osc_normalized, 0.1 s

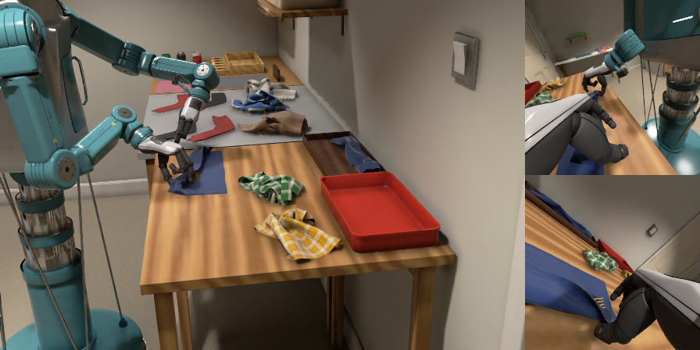R 385 -116 27, 27 -21 -94, 75 -57 34, 32, tips 15 15 124, 15 80 125, 6 43 74. L 391 127 64, -47 3 -88, 8 100 0, 20, tips 15 -22 125, 15 -72 125, 6 -43 74. Base. Camera 338 -1583 603, 17 92 -37, 98 -19 -3

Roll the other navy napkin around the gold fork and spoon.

[0.000, 0.000, 0.000, 0.000, 0.000, 0.000, 0.34, 0.000, 0.000, 0.000, 0.000, 0.000, 0.000, 0.000, 0.000, 0.000, 0.000, 0.000, 0.000, 0.000, 0.000, 0.000, 0.58, 0.000, 0.000, 0.000, 0.000, 0.000, 0.000, 0.000, 0.000, 0.000, 0.000, 0.000, 0.000]
